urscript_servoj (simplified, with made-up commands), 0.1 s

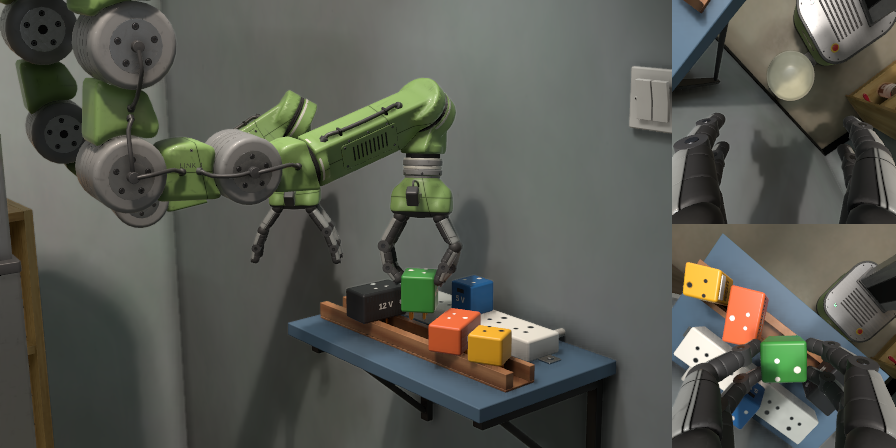R joints 3 -5 79 33 108 151 -26, 506 -259 117, -14 -14 -98, -73 68 0, 46, tips 18 -31 146, 18 31 146, -18 31 146, -18 -31 146. L joints -9 7 25 86 105 165 77, 501 131 62, 0 0 -100, -80 60 0, 126, tips 18 74 147, 18 -74 147, -18 -74 147, -18 74 147. Torso joints 705. Base. Camera -418 -1612 614, 48 84 -25, 86 -50 -2
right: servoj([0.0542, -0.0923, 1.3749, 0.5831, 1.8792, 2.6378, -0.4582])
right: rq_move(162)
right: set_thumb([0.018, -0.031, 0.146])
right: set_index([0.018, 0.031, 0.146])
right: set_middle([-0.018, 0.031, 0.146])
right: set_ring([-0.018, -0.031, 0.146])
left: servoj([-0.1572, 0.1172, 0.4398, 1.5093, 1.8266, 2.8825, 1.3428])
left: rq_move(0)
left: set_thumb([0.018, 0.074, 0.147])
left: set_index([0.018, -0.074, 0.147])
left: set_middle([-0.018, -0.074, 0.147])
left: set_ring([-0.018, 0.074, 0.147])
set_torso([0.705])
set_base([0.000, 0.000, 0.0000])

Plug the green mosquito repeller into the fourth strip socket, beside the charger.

right: servoj([0.0704, -0.0426, 1.4310, 0.4628, 1.8857, 2.6598, -0.3164])
right: rq_move(193)
right: set_thumb([0.018, -0.016, 0.142])
right: set_index([0.018, 0.008, 0.139])
right: set_middle([-0.018, 0.008, 0.140])
right: set_ring([-0.018, -0.008, 0.140])
left: servoj([-0.1571, 0.1353, 0.3968, 1.5337, 1.8292, 2.8798, 1.3454])
set_torso([0.708])
set_base([0.000, 0.000, 0.0001])
